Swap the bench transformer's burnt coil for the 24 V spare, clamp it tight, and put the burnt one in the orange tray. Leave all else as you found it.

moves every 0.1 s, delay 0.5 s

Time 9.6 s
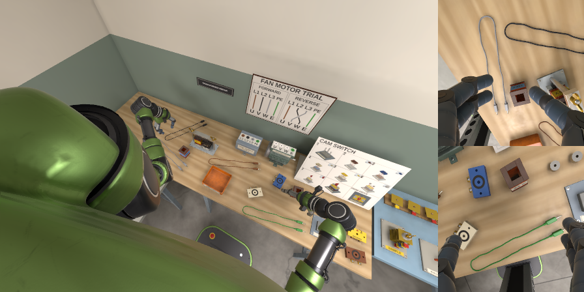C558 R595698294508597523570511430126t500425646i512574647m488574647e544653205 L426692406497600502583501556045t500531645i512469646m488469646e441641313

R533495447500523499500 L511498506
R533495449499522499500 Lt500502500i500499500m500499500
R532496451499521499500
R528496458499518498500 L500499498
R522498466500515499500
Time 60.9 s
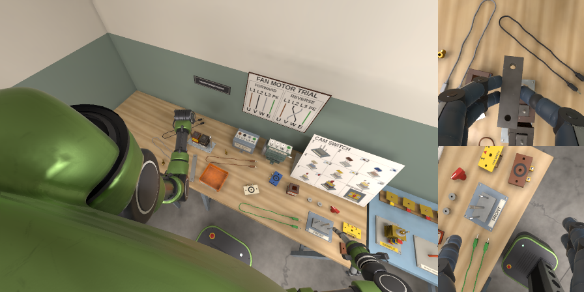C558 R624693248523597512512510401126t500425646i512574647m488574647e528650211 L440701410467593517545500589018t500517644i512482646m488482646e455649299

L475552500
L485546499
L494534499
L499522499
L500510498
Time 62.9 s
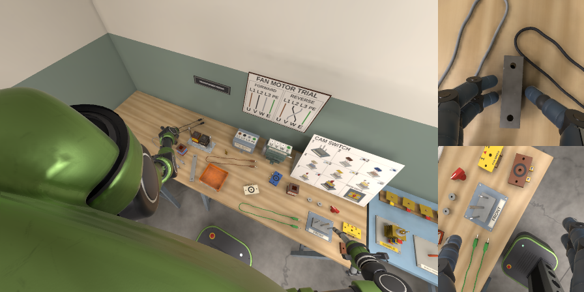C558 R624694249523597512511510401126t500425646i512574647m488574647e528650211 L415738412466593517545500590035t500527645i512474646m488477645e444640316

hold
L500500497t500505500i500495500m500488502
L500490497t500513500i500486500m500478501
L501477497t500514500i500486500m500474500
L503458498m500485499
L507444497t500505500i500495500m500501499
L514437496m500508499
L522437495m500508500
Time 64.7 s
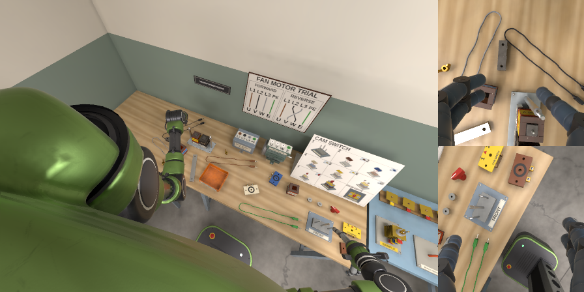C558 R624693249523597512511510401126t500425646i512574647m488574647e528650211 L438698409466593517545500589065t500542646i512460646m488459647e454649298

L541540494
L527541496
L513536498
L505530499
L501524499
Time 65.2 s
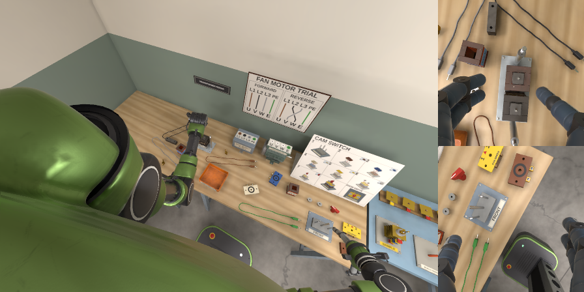C558 R624694249523597512511510401126t500425646i512574647m488574647e528650211 L467704406466593517544500590065t500542646i512460646m488459647e462649296

L500521498
L500514499
hold
hold
Lt500496500i500504500m500504500
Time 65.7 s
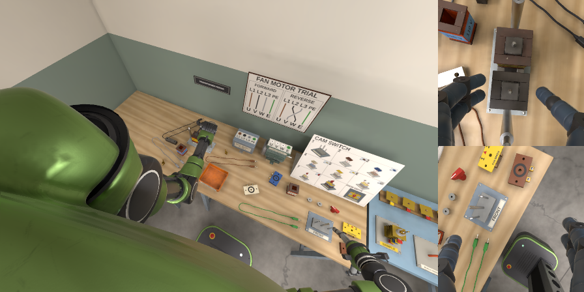C558 R624693249523597512511510401126t500425646i512574647m488574647e528650211 L475719405466593517545500590065t500542646i512460646m488459647e464649299

Lt500488500i500512500m500512500
Lt500488500i500512500m500512500
Lt500498500i500502500m500502500
Lt500492498i500507499m500506499
Lt500483495i500513497m500513497
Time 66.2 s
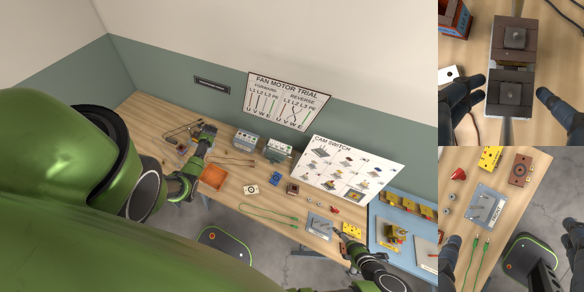C558 R624694249523597512511510401126t500425646i512574647m488574647e528650211 L475723405466593517545500590065t500541646i512460646m488459647e464648300

Lt500476492i500519495m500518495
Lt500478493
Lt500477493i500519495m500519495
Lt500478494
Li500519496m500518496
Lt500479494
hold
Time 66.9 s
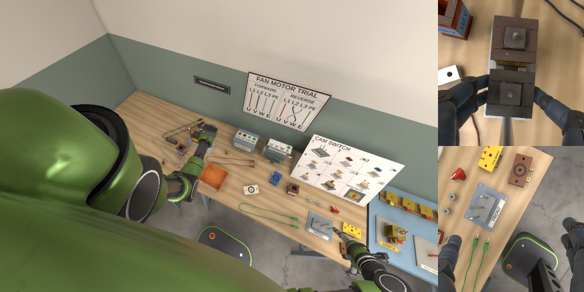C558 R624693249523597512511510401126t500425646i512574647m488574647e528650211 L475723405466593517545500590044t500530645i512469646m488469646e464648300

hold
L500487499t500480494i500517496m500517496
L499476499m500516496
L500464499
L500458498
L500455498
L500454499
L500449499
L500444499
L501445494500504500500
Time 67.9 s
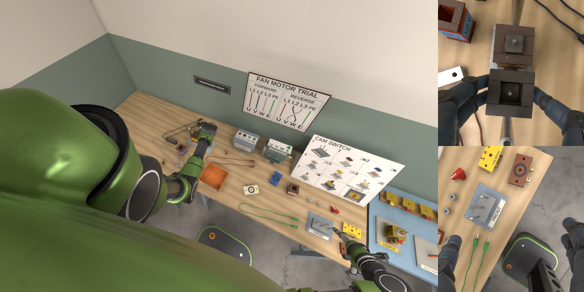C558 R624693248523597512511510401126t500425646i512574647m488574647e528650211 L475716405467593517545500589044t500530645i512469646m488469646e464649297

L503452488500509500500
L505467476500515500500
L508481465500519500500
L511495455500521500500
L513503450500522500500
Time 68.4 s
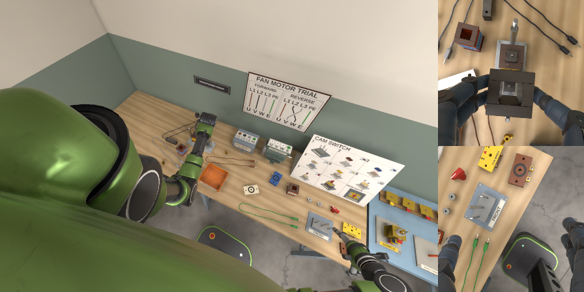C558 R624693248523597512511510401126t500425646i512574647m488574647e528650211 L475697405467593517545500589044t500530645i512469646m488469646e464649296

L514510447500522500500
L515514445500522500500
L515519444500522500500
L515522444500522500500
L514525444500523500500
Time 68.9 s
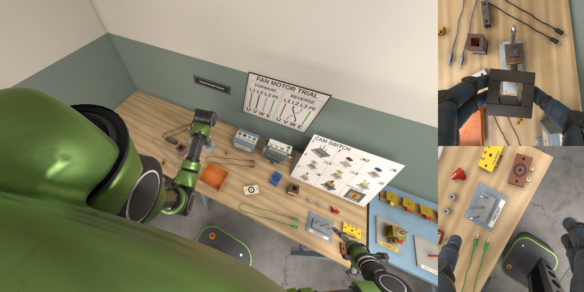C558 R624693248523597512511510401126t500425646i512574647m488574647e528650211 L478685393472593525565499576044t500530645i512469646m488469646e460653282

L514528444499523500500
L513531446499522500500
L513535449499522500500
L511538455500521500500t500481495
L509539462500520499500
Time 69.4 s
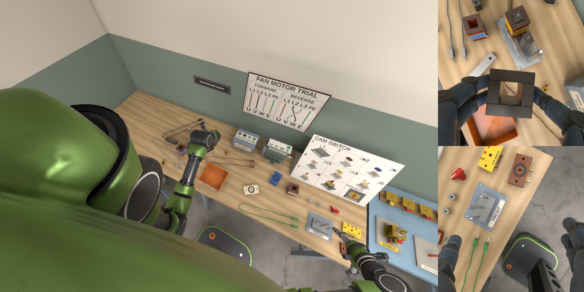C558 R624694249523597512511510401126t500425646i512574647m488574647e528650211 L485693370481592533587500550044t500530645i512469646m488469646e453653259

L506534474500516499500
L503527486500511499500
L501516494
hold
hold
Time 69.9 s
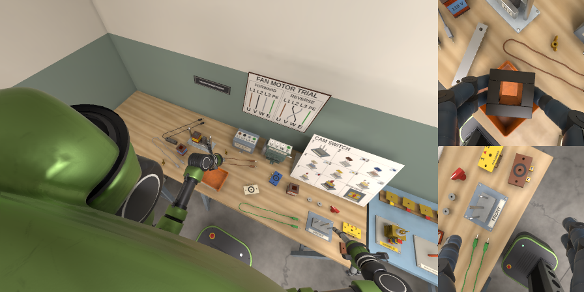C558 R624694249523597512511510401126t500425646i512574647m488574647e528650211 L491708349493593537598500519044t500530645i512469646m488469646e447649244

hold
hold
L502506500
L505516500
L505525500
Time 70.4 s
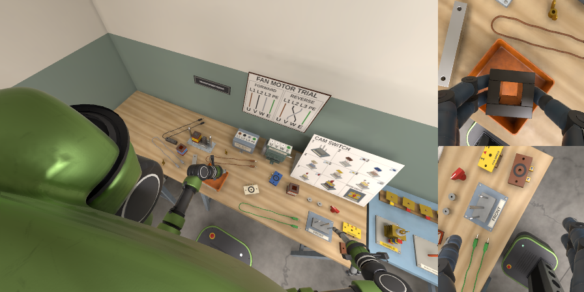C558 R624694249523597512511510401126t500425646i512574647m488574647e528650211 L492718344498593538600499507044t500530645i512469646m488469646e446649242

L502528499
L500525499
L499518499
L500509499
L499504499t500486497i500513497m500512498
Lt500495499i500504499m500504499
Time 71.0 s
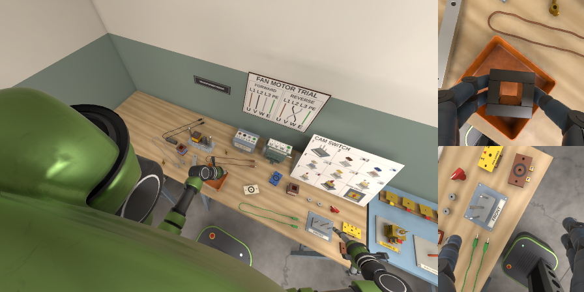C558 R624694249523597512511510401126t500425646i512574647m488574647e528650211 L494724344498593537600499507044t500530645i512469646m488469646e447650245

Lt500501500i500499500m500499500
Lt500502500i500498500m500498500
Lt500503500i500497500m500497500
Lt500504500i500496500m500496500
Lt500506500i500495500m500495500
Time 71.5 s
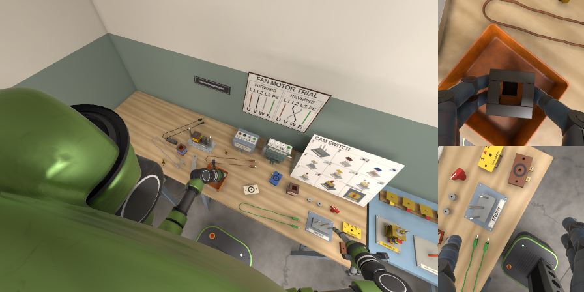C558 R624694249523597512511510401126t500425646i512574647m488574647e528650211 L494730344498593538600499507045t500531645i512469646m488469647e447650246

hold
L500500499
hold
hold
hold
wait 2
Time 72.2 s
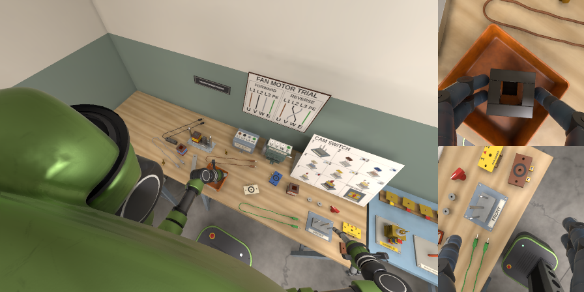C558 R624694249523597512511510401126t500425646i512574647m488574647e528650212 L493730344498593538600499507059t500539645i512463646m488463647e447650246

L499500500
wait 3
L500487500t500503500i500497500m500497500
L502475499500501500500
L508462498500502500500i500497500
L518458496500504500500
L534461493500506500500
L549469490500507500500
L560479488500507500500
L565486488500507500500
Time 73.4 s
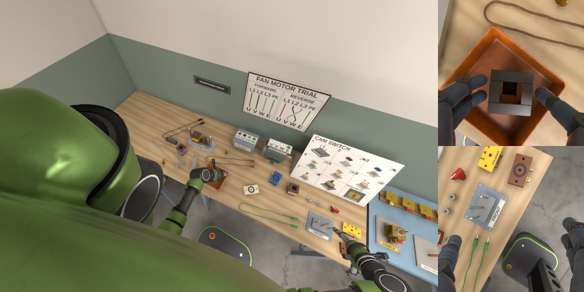C558 R624694249523597512511510401126t500425646i512574647m488574647e528650211 L494725344498593538600499506064t500541645i512460646m488460647e447650245

L567493487500507500500
L568497486500507500500
L568501485500506499500
L568502486499506499500
L568504486499507499500
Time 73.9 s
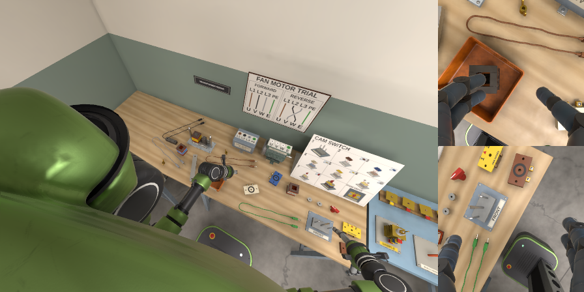C558 R624694249523597512511510401126t500425646i512574647m488574647e528650212 L512712341501593538600500498065t500542645i512459646m488460646e443651253

L568505486500507499500
L567507486500507499500
L566508486500506500500
L566509486499506500500
L566510486500507500500
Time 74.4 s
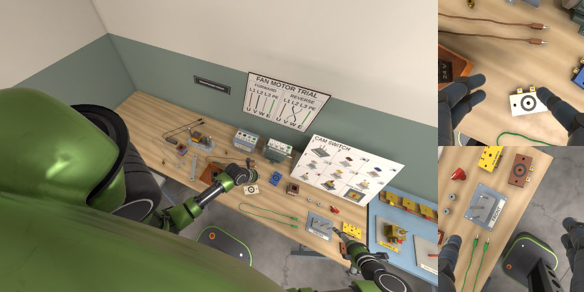C558 R624694249523597512511510401126t500425646i512574647m488574647e528650211 L541711335504593538599500488065t500542645i512459646m488460646e453653268

L566511486500507499500
L566511486500507499500
L564511487499507499500
L560511488499507499500
L548509490499507499500
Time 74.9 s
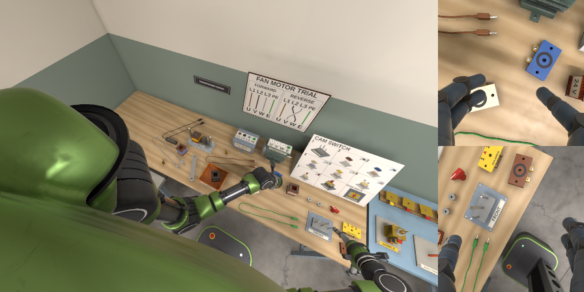C558 R624694249523597512511510401126t500425646i512574647m488574647e528650211 L571715329507593537598501479065t500542645i512459646m488460646e474652278

L534507492500506499500
L517503495
L506501497
L500499499500501500500
hold
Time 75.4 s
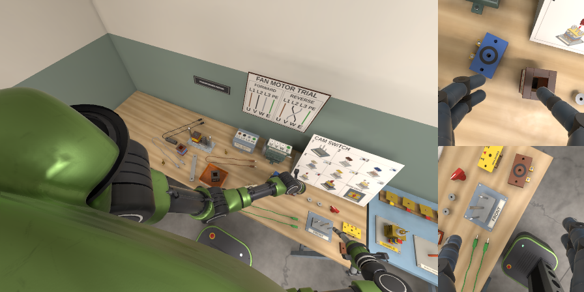C558 R623694249523597512511510401126t500425646i512574647m488574647e528650211 L599720324511593536595500469065t500542645i512459646m488460646e499642284

hold
L499506502
L500512504
L500516504
L499516503
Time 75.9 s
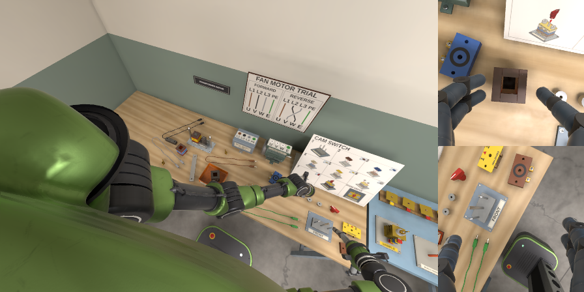C558 R623694249523597512511510401126t500425646i512574647m488574647e527650211 L605722322513593535594500465065t500542645i512459646m488460646e504639285

L499516501
L498514500
L498510499
hold
hold
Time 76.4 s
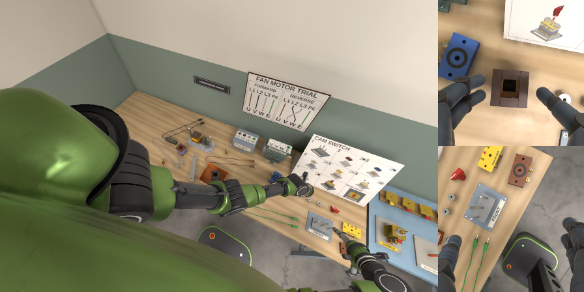C558 R623694249523597512511510401126t500425646i512574647m488574647e527650211 L606726324513593535593500464065t500542645i512459646m488460646e508636287

Lt500495500i500504500m500504500
Lt500488500i500512500m500512500
Lt500488500i500512500m500512500
Lt500498500i500502500m500502500
Lt500492499i500506499m500506499
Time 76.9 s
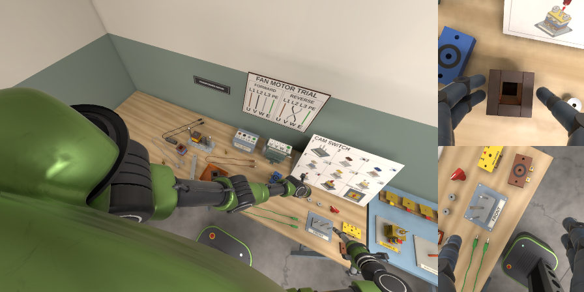C558 R623694249523597512511510401126t500425646i512574647m488574647e527650211 L606731324513593535593500464065t500542645i512459646m488460646e512633288

Lt500483495i500513497m500513497
Lt500477493i500518496m500518496
hold
Lt500478493i500520495m500520495
Li500519495m500519495
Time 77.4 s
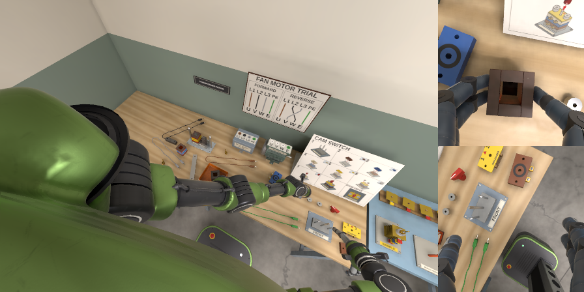C558 R623694249523597512511510401126t500425646i512574647m488574647e527650211 L606731324513593535593500464048t500533645i512467647m488467647e512632288

hold
Lt500479494i500518496
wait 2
Lm500518496
hold
L497497500t500480494i500517496m500517496
hold
